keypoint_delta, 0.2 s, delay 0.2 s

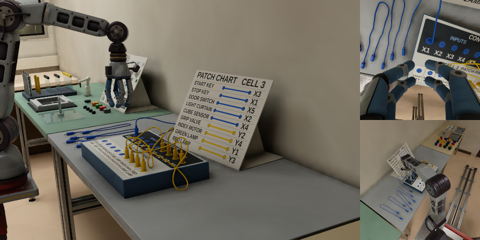R -240 330 1681, -6 99 -8, 68 -2 -73, 18, tips 18 -17 146, 18 17 146, -18 17 147, -18 -16 147. Base. Camera 510, -1 23 97, 100 6 0

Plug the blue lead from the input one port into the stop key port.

R490523551443480451450479445i500500500m500500500r500500499 B500500500
